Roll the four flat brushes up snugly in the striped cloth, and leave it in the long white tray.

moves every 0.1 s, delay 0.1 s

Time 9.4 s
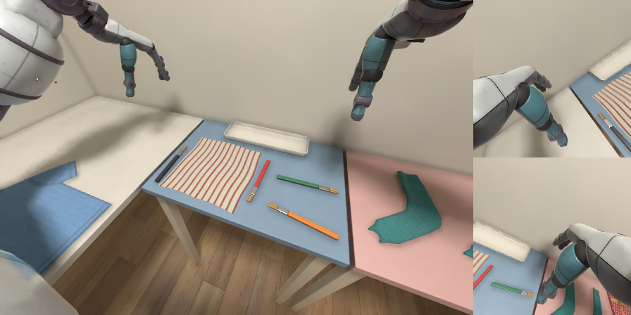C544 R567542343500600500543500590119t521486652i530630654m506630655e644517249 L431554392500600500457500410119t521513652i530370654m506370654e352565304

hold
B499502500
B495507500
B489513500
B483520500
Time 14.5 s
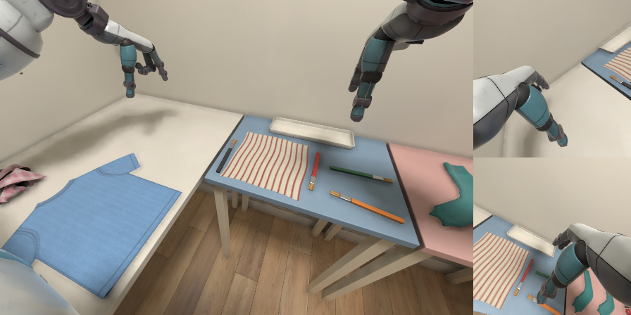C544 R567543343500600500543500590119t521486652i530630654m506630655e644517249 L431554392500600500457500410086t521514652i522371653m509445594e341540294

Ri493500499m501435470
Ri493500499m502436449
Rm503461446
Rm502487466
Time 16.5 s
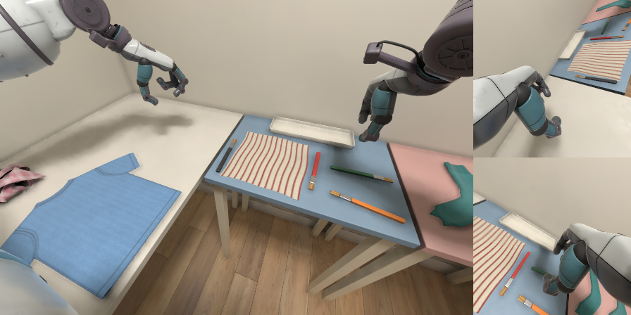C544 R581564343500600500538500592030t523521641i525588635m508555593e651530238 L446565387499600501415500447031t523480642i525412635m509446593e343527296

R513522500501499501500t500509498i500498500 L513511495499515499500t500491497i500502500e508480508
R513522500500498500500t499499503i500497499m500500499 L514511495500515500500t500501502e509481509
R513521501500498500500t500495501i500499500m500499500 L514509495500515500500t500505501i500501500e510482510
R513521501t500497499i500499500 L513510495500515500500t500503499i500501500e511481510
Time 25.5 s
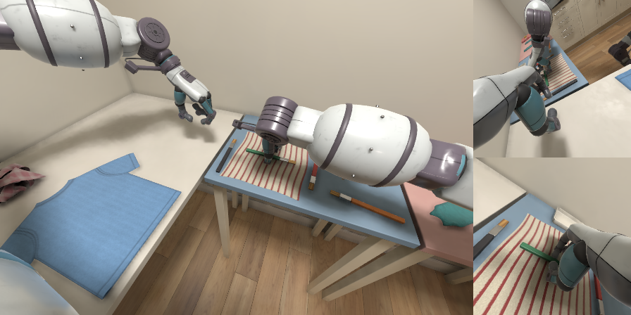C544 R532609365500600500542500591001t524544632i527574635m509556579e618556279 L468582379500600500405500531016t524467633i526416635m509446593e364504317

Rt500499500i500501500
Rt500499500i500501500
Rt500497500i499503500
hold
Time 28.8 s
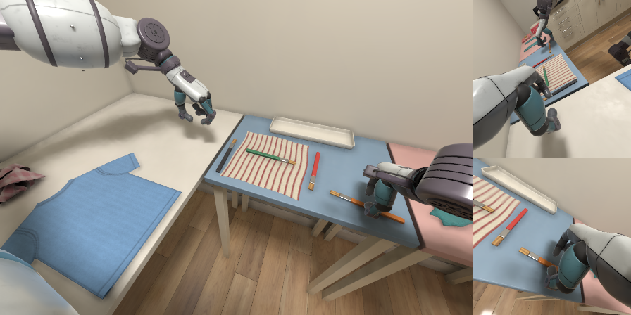C544 R590603316500600500551500586016t524533633i525584635m509555592e659549211 L468582379500600500405500531016t524467633i526416635m509446593e364505317

hold
R500501500
R500508500
R500516499
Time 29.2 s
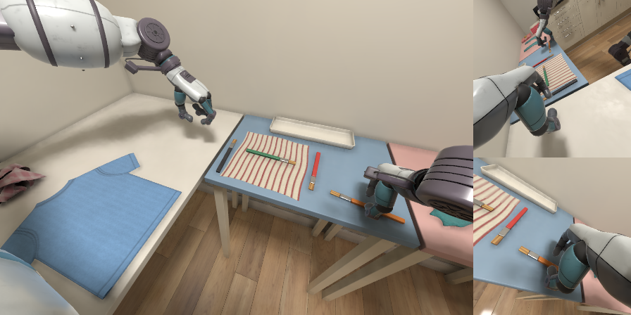C544 R590604316500600500551500586016t524533633i525584635m509555592e659549211 L468582379500600500405500531016t524467633i526416635m509446593e365504317

R500519499
R500515500
R499509500
Rm500500501
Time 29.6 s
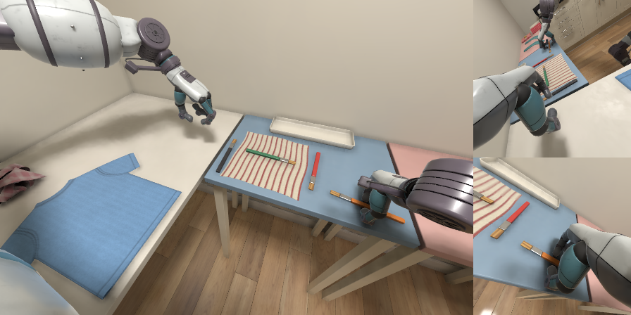C544 R590610316500600500551500586015t524533633i526583634m509555592e658552210 L468582379500600500405500531016t524467633i526416635m509446593e364504317

R499503500
hold
Rt501502500i500500501
R499501500t500505500i500496501
R499500500
R500499500
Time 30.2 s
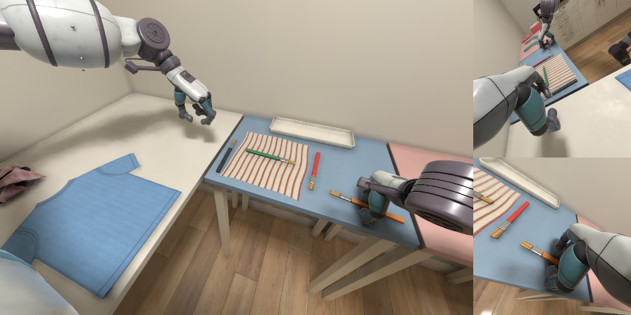C544 R590610316500600500551500586014t524535633i526582634m509555593e659553211 L468582379500600500405500531016t524467633i526416635m509446593e365504317

Ri500496501
Ri500496501
Rt500501500i500495500
Rt500502500i500495500
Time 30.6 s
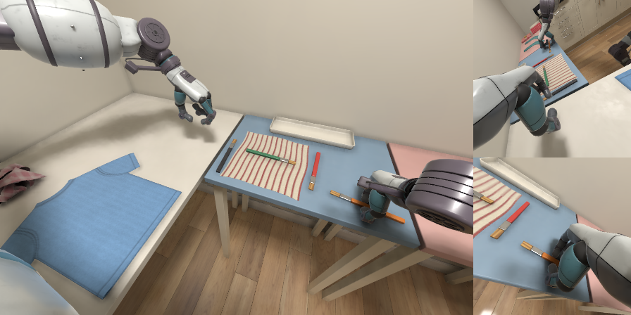C544 R590610316500600500551500586007t524538633i526577635m509555593e659552210 L468582379500600500405500531016t524467633i526416635m509446593e365504317

Rt501503500i501495500
Rt500504500i500495500
Rt500504500i500495500
Rt500501499i500499499m500500499
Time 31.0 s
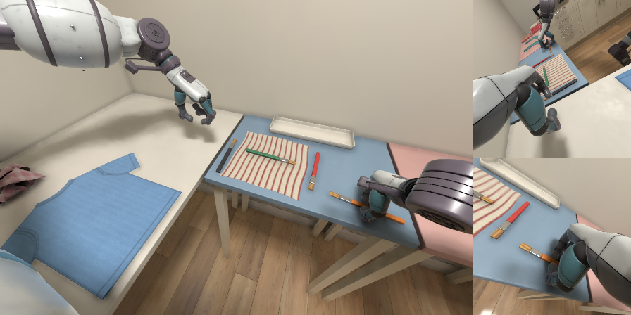C544 R590610316500600500551500586002t524540634i527572636m509555593e659552210 L468582379500600500405500531016t524467633i526416635m509446593e364504317

Rt501502498i501497498m500500497
Rt501505497i501496497m500499496
R500498500m500500496
R500494500t501506498i501494498m500500496
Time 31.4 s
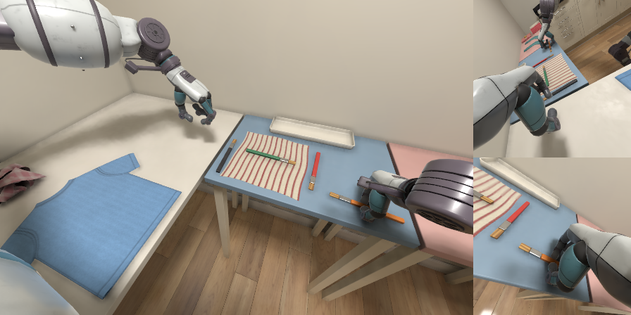C544 R590610316500600500551500586001t524541633i527571635m509554590e658552210 L468582379500600500405500531016t524467633i526416635m509446593e364504317

R499490500m500500496
R498486501m500500496
R492482507m500500496e499490513
R485480515499500500500
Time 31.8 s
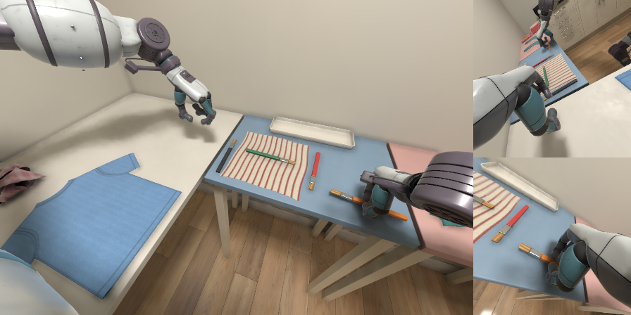C544 R590605316500600500551500586001t524541633i527571636m509555585e659551211 L468582379500600500405500531016t524467633i526416635m509446593e364504317

R475485525497499501500m500500496
R466494533496498502500
R462499537495498502500m500500497e480501560
R461500538496498502500m500501498e477499559
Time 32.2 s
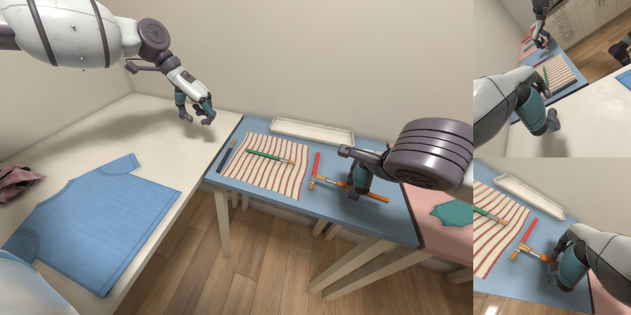C544 R578601327498600496550505587001t524541633i527571636m509555581e655550227 L468582379500600500405499531016t524467633i526416635m509446593e365504317

R461499538496499502500e475499556
R460500537496499502500e472502554
R460500537496498502500e470501551
R460500538496498502500e468502548
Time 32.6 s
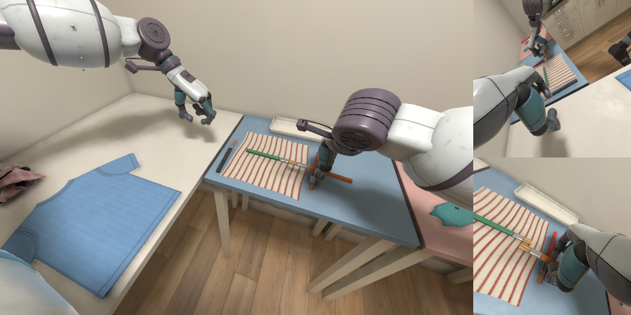C544 R562600342495599489548512587001t524541633i527571636m509556579e644549250 L468582379500600500405499531016t524467633i526416635m509446593e365504317

R460499538496498502500e466500546
R461500538497498502500e465500543
R462501536497498502500e465500539
R464502535497499502500e464502536
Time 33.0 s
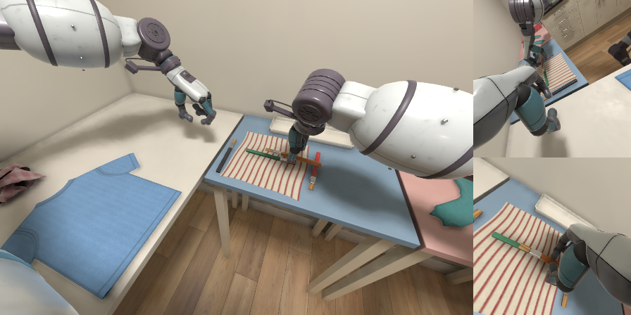C544 R545600357493598482545519587001t524541633i527571636m509556579e630549270 L468582379500600500405499531016t524467633i526416635m509446593e365504317

R468507530498499501500e468504529
R475513523e475507521
R486511513e487505510
R496505505501500501500
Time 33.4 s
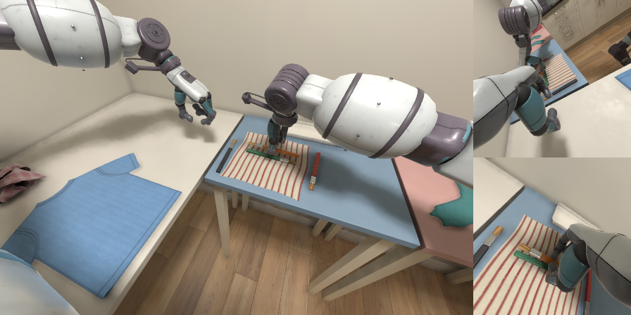C544 R533604368492597478543523587001t524541633i527571636m509556579e616551282 L468582379500600500405500531016t524467633i526416635m509446593e365504317

hold
hold
hold
hold
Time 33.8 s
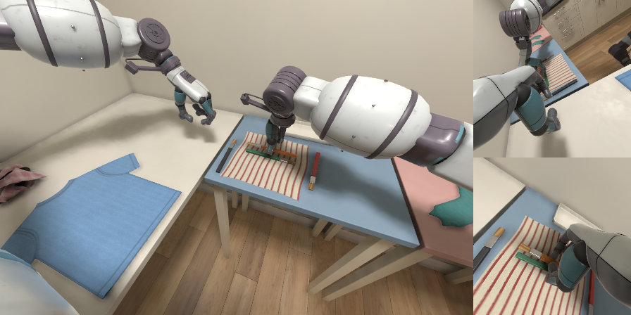C544 R533604369491597479543523587001t524541633i527571636m509556579e615552283 L468582379500600500405500531016t524467633i526416635m509446593e364504317

R500504500500496500500
R501508499500493500500
R501510499500494500500
R501508500t500504499i500496498
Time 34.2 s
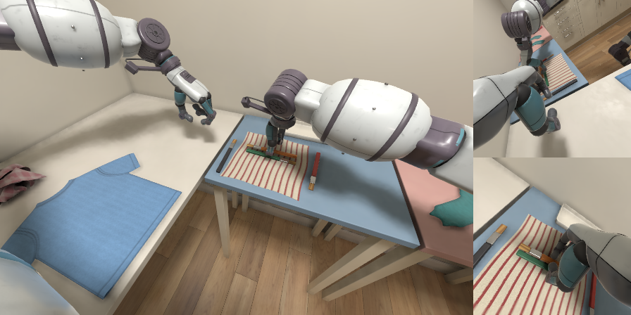C544 R533606369493597479538522590001t524541633i527571636m509556579e616553283 L468582379500600500405500531016t524467633i526416635m509446593e365504317

Rt500501499i500498499
Rt500499500i500501500
hold
Rt500499500i500501500
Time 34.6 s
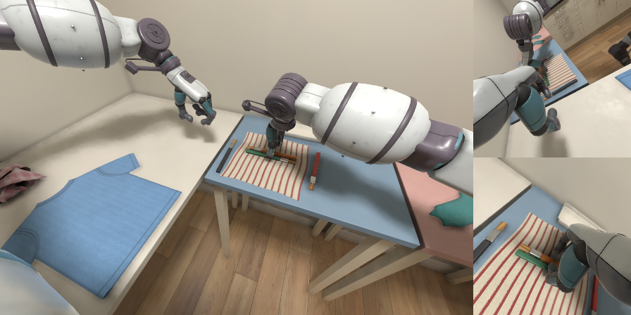C544 R533608369493597479537523590003t524540633i527571636m509556579e616554282 L468582379500600500405500531016t524467633i526416635m509446593e365504317

Ri500501500
Rt501497500i500503500
Rt500496500i499507500m500499504
Rt500497500m500499508
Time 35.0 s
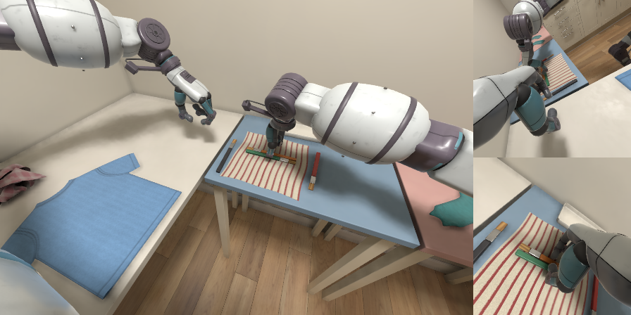C544 R533608369493597479537522590006t524538633i527574636m509556579e616554282 L468582379500600500405500531016t524467633i526416635m509446593e365504317

Rt499500500i499504499m500498509
Rt500501500m500500508
Rm500500506
hold
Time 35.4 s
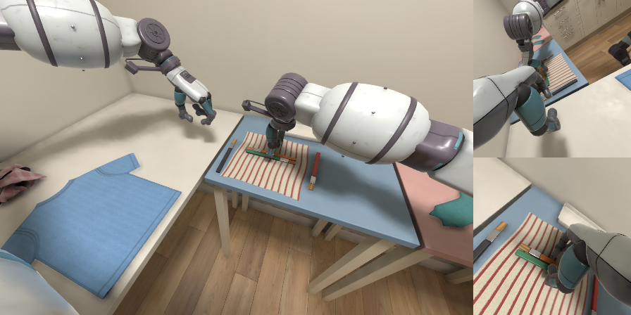C544 R533608369493597479537522590009t524537633i526579635m509554590e616554282 L468582379500600500405500531016t524467633i526416635m509446593e365504317

hold
R500499501m500500501
R501497502t500498500i500502500 L502502499
R502488501t500495500i499505500 L515511494
R504478499 L529521488
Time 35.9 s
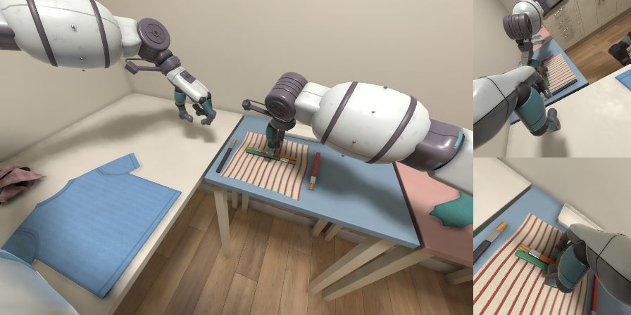C544 R533607369493597479537522590009t524537633i526579635m509554592e616553282 L468582379500600500405500531016t524467633i526416635m509446593e365504317

R510472495501496500500t500497500e510485494 L537526485
R518473491501490501500e520484485 L537527485
R527478486503481502500e532490472 L534527486
R535484482504472502500e540497460 L529526488
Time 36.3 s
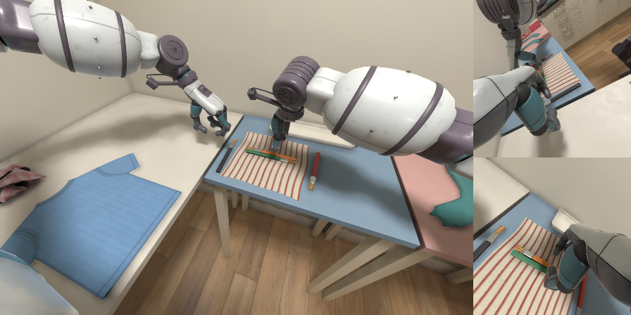C544 R537597367494598479531521593016t524533633i525584635m509554593e620548279 L482592374499600500405499531016t524467633i526417635m509446593e373502324

R539487479505468503500e542502453 L522526490
R541487479505467503500e540503450 L516524493
R541489479505466503500e535505451 L508516497
R541488479505466504500e530505453
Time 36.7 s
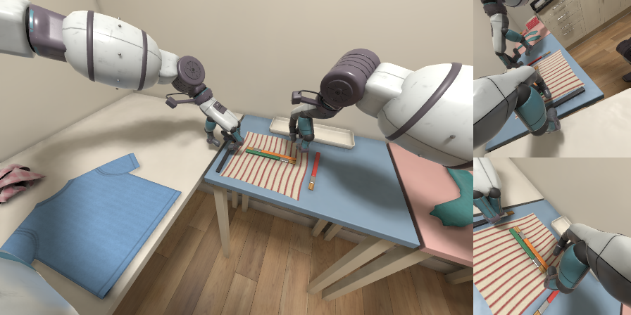C544 R552591360500599484489516598016t524533633i525584635m509554593e636548262 L491603370499600500405499531016t524467633i526417635m509445593e380503330

R541489479504466504500
R541488479504467503500
R541489479504467503500
R542490479504467503500
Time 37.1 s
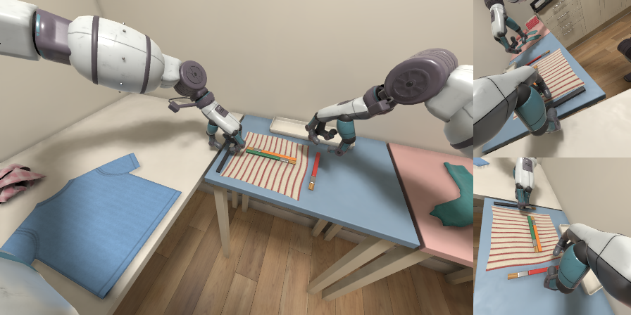C544 R569586352502600492444508583016t524533633i525584635m509554593e647550244 L492604370500600500405500531016t524467633i526417635m509446593e381503330

R542490479504466503500
R539490480504468503500e506503484
R525493488502479503500
hold
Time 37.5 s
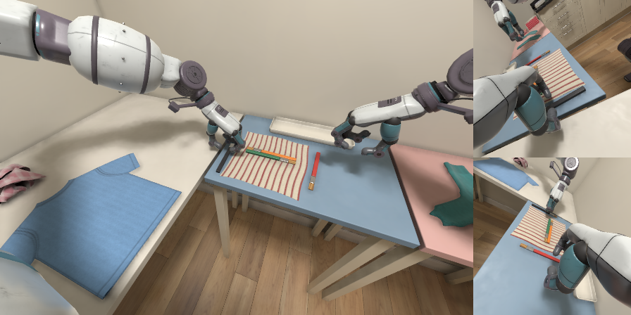C544 R585582343501600500413501549016t524533633i525584635m509554593e652553234 L492604370500600500405500531016t524467633i526417635m509445593e380503330

R500501500
hold
hold
L500500499
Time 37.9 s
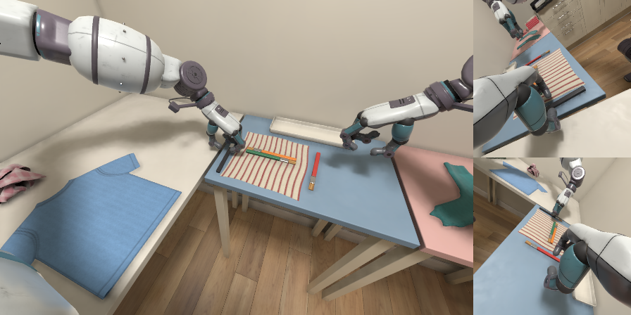C544 R588582342499600500409499542016t524533633i525584635m509554593e652553233 L492604370500600500405500531016t524467633i526417635m509445593e381503330

R501500500
R501500500 L499500499
hold
hold
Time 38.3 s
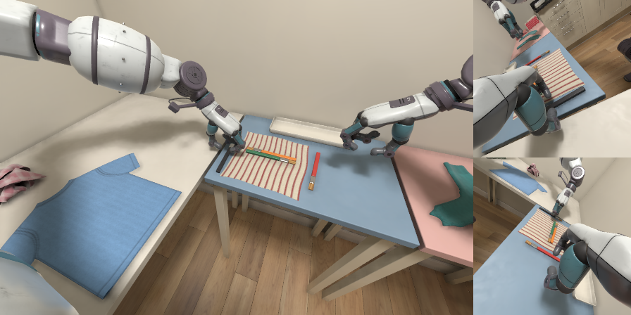C544 R588582342499600500409499542016t524533633i525584635m509554593e652553233 L492604369500600500405500531016t524467633i526417635m509445593e380503330

hold
L499509500
L499516500
L498515500
R500500500 L498508501
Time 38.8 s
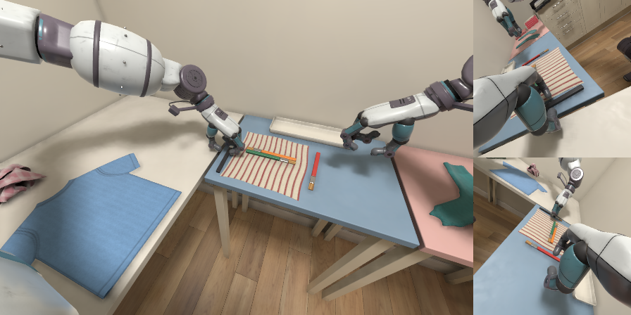C544 R588582342499600500409500542016t524533633i525584635m509554593e652553234 L491608369500600500405500531016t524467633i526417635m509445593e381505331

L498507501
L499508500
L499507500
hold
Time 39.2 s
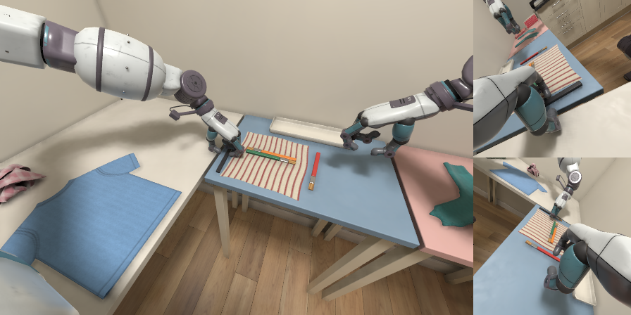C544 R588581342499600500409499542016t524533633i525584635m509554593e652553234 L491610370500600500405500531015t524467633i526417634m509445593e381506331

Li500499502
hold
Lt500499501i500500502
L499503500t500496501i500503502
L499501500
L499501500t500496500i500504501
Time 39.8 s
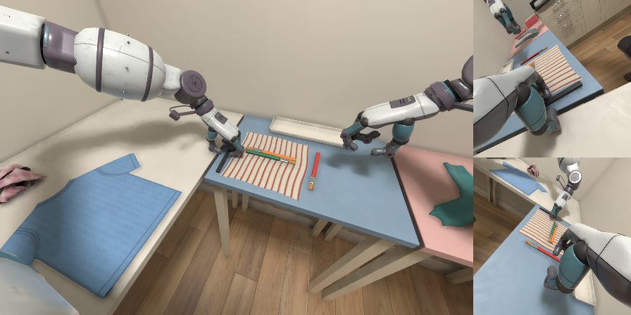C544 R588582342499600500409499542016t524533633i525584635m509554593e652553234 L491610370500600500405500531013t524465634i526418635m509445593e380506331

Li501505500
Li501505500
Lt500498500i501504501
Lt500498500i500504501
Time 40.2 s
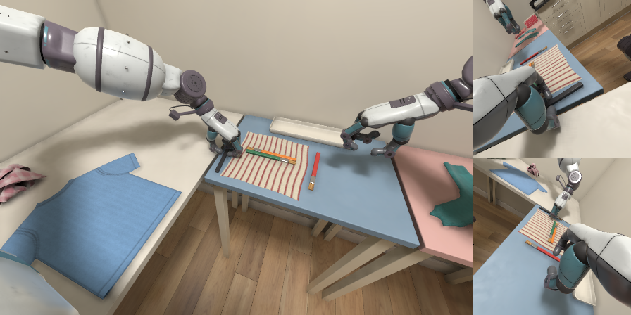C544 R588581342499600500409500542016t524533633i525584635m509554593e652553233 L491610370500600500405500531007t524462633i527424635m509445593e380506331

Lt500497500i500504501
Lt500496500i500505501
Lt500496500i501505501
Lt500500499i500501500
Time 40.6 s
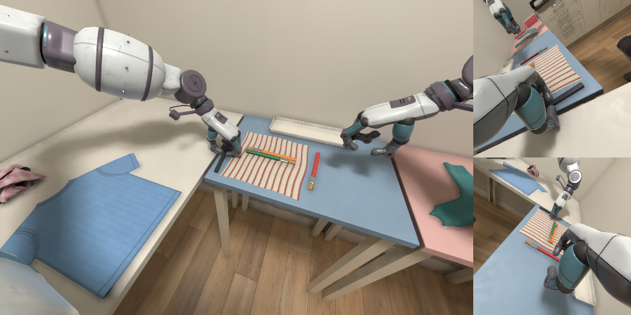C544 R588581342499600500409499542016t524533633i525584635m509554593e652553233 L491610370500600500405500531002t524459634i527428635m509446593e380506331

Lt500498498i500502498m500500497
Lt501495497i501503497m500501496
Le498505500
Lt501494498i501505499m500500496e492515499
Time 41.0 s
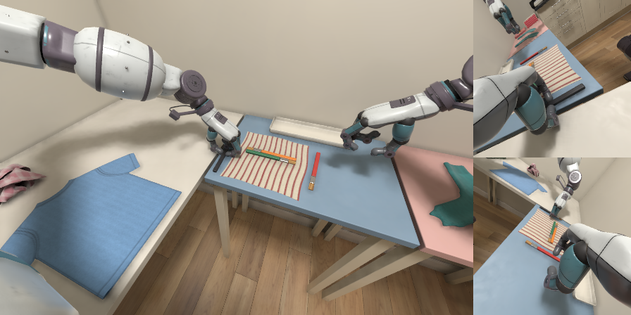C544 R588581342499600500409499542016t524533633i525584635m509554593e652553233 L491610370500600500405500531001t524459633i527428634m509446590e381506331

Lm500500496e491518499
Lm500500496e491519499
Lm500500496e492519499
Lm500500496e492521499
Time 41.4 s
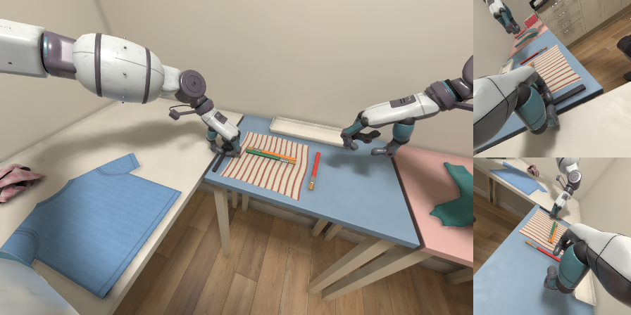C544 R588581342499600500409499542016t524533633i525584635m509554593e652553233 L491610370500600500405500531001t524458633i527429635m509446586e377512331

Le493520499
Lm500500496e494518499
Le494519499
Le495518499
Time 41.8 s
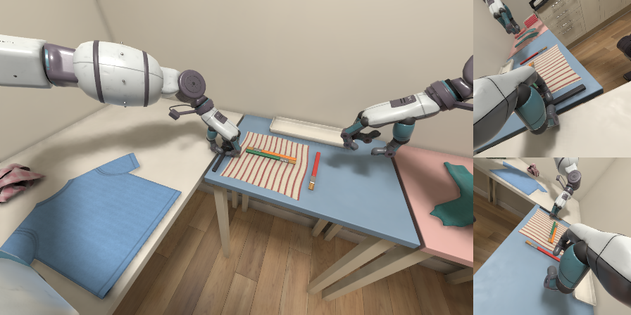C544 R588581342499600500409500542016t524533633i525584635m509554593e652553233 L491610369500600500405500531001t524458633i527429635m509446581e374520330

Lm500498498e494516499
L500500500
L500497500e497505500
L500492500e498501499
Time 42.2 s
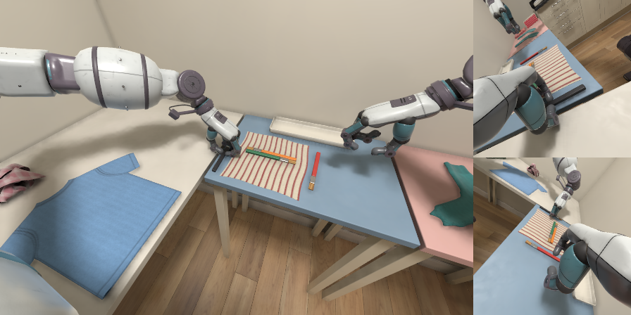C544 R588581342499600500409499542016t524533633i525584635m509554593e652552233 L491610369500600500405500531002t524458633i527429635m509444578e372526329

L501487500e498497498
L505480500500499500500e501494500
L511475498500498500500
L516478498500489500500
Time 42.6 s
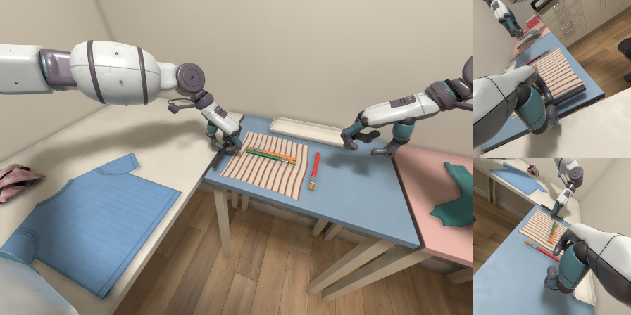C544 R588581342499600500409500542016t524533633i525584635m509554593e652553233 L492603369500600500405500530002t524458633i527429635m509444578e372525329

L519487498500476500500e497495497
L520495497500469500500
L520499497501469500500
L520500497501471500500
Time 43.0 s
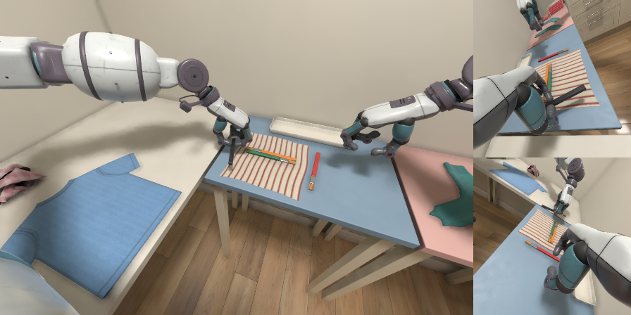C544 R588581342499600500409500542016t524533633i525584635m509554593e652553233 L500599369499600500400499498002t524458633i527429635m509444578e372522329

L520500497501472499500
L520500497501473499500e511490506
L519500496501473499500e513503509
L520501496501471500500e515514513
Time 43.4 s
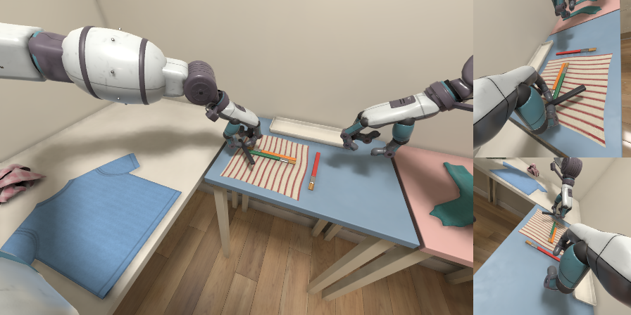C544 R588581342499600500409500542016t524533633i525584635m509554593e652553233 L508599368499600500409499459002t524458633i527429635m509444578e376516330

L521500498501470500500e520514516
L523500498501467500500e531505520
L525500497502465500500e540498523
L524501497502464500500
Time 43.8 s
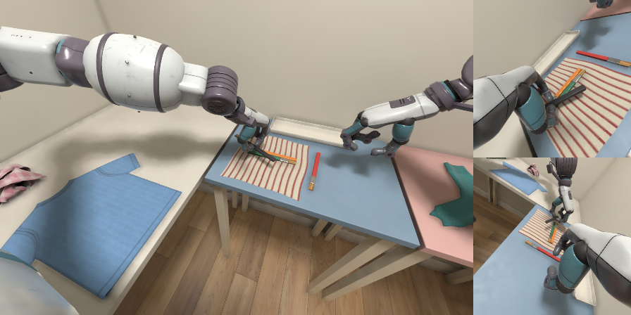C544 R588582342500600500409500542016t524533633i525584635m509554593e652553233 L517599366499600499435499424002t524458633i527429635m509444578e384520337

L522504497501466500500
L523510497501476500500
L524517497501488501500
L516514497
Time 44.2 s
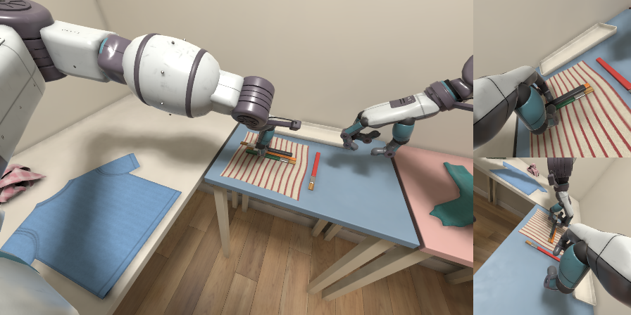C544 R588581342499600500409500542016t524533633i525584635m509554593e652553233 L526601365501600500470500405002t524458633i527429635m509444578e402518346

hold
hold
hold
L500500500
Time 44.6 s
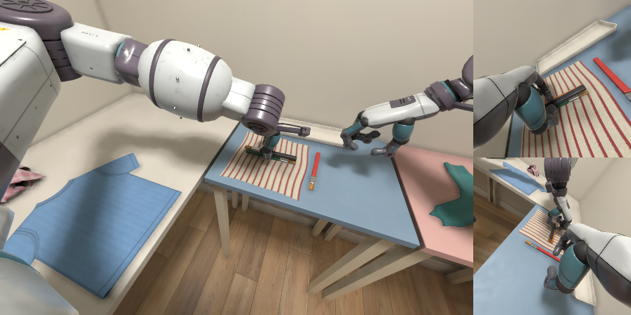C544 R588581342499600500409500542016t524533633i525584635m509554593e652553233 L529604365500600500471500404002t524458633i527429635m509444578e409519348

hold
L501501501
hold
L500500501
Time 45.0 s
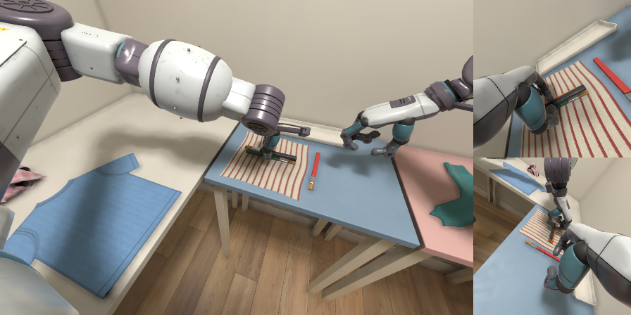C544 R588581342499600500409499542016t524533633i525584635m509554593e652553233 L529604365500600500471500404002t524458633i527429635m509444578e409519348

hold
hold
L502503500500501500500t502496499i501505497
L503507501500502500500
L503508501
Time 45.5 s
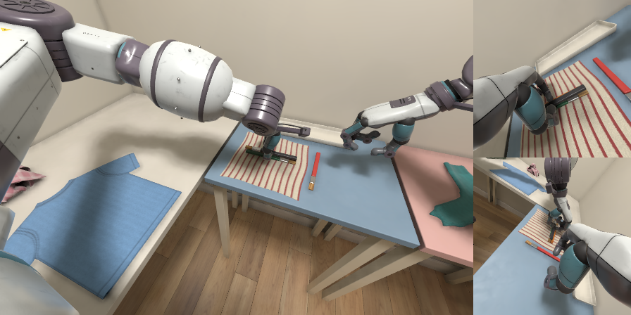C544 R588581342499600500409500542016t524533633i525584635m509554593e652553233 L529605365500600500470500405002t525459633i528429635m509444578e410519348

L501507500t501496499i500504498
Lt500499499i500501499
L500501500t499500500i500499500
hold
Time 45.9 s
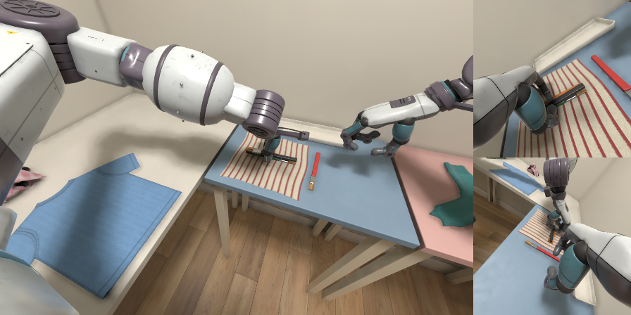C544 R588581342499600500409500542016t524533633i525584635m509554593e652553233 L530607365500600500470500405003t525459634i527429635m509444578e410520349

Lt500501500i500499500
Li500499500
Lt501504500i500497500
Lt501505500i500495500
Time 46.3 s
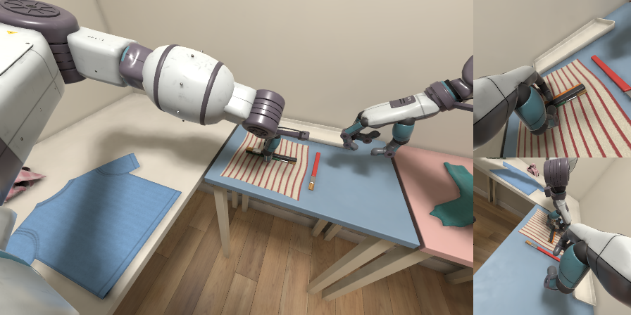C544 R588581342499600500409500542016t524533633i525584635m509554593e652553233 L530607366500600500470500405005t525460634i527427635m509444578e410520349

Lt500503500m500501502
Lt499500500i499497500m500501507
hold
Li499499500m500500507
